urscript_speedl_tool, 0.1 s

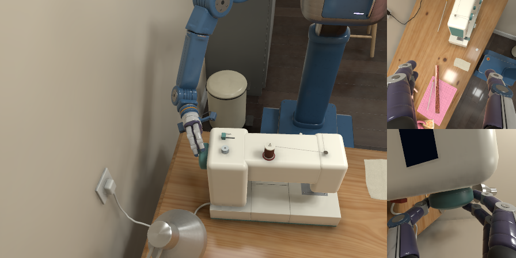R -51 864 637, 23 13 -97, -14 -98 -16, 64, tips 0 -45 146, 12 45 147, -12 27 146. L 581 547 664, -36 90 -24, -17 19 97, 126, tips 0 75 145, 12 -74 147, -12 -74 147. Camera 1099, -7 76 65, 100 9 0

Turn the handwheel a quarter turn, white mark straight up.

speedl(in_tool([0.000, 0.000, 0.000, -0.64, 0.09, -0.23]), a=5) # right
rq_move(154) # right
set_thumb([0.000, 0.000, 0.000]) # right
set_index([0.000, 0.000, 0.000]) # right
set_middle([0.000, 0.000, 0.000]) # right
speedl(in_tool([0.000, 0.000, 0.000, 0.00, 0.00, 0.00]), a=5) # left
rq_move(0) # left
set_thumb([0.000, 0.000, 0.000]) # left
set_index([0.000, 0.000, 0.000]) # left
set_middle([0.000, 0.000, 0.000]) # left
